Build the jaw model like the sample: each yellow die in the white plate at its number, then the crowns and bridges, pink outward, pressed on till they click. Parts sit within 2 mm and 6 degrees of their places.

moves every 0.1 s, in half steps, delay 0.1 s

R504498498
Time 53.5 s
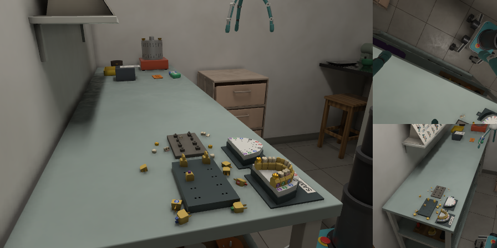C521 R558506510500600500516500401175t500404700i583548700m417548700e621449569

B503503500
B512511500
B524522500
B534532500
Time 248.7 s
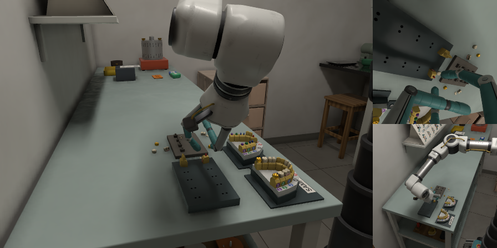C521 R513566376487582556481443580049t500553654i517509699m483510700e525468416

R501524498500496500500
R501532498
R503530499
R504522498
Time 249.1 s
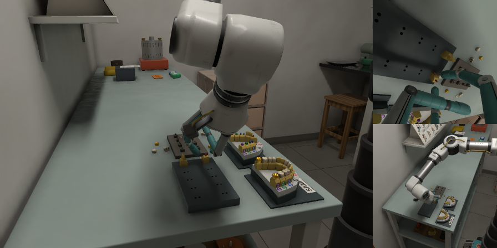C521 R512569376486582556480443579049t500553654i518509699m483510700e525470415

R504516498
hold
hold
R501502498
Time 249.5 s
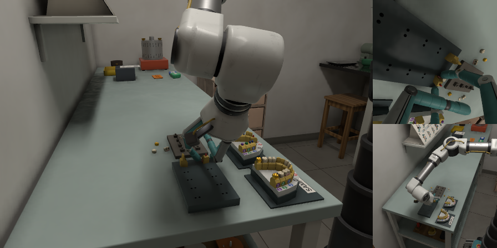C521 R513572375486582556480443579049t500553654i517509699m483510700e526472415

hold
hold
R503498499
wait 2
Ri497499501m502498501
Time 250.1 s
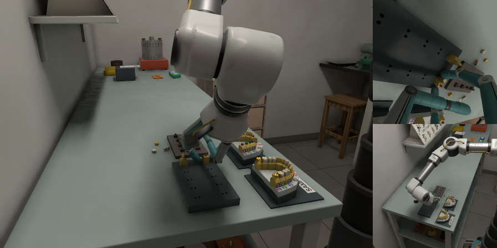C521 R513572375486582556480443579049t500553654i517509699m483510700e526472415

hold
Rm503498500
Ri497498500m504498499
Ri496498500m504498499
Rm504498500
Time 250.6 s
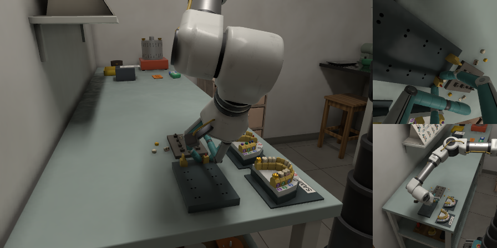C521 R513572375486582556480443579045t500553654i514508700m486508700e526472415

Ri496498499
Ri495498499m504499500
Ri494498498m505499499
Ri493498498m506499498
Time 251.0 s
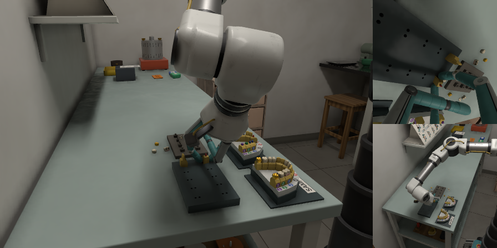C521 R513572375486582556480443579042t500553654i513507700m487507700e526472415

Rm507499498
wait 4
R503496499
R503494499
R501492498
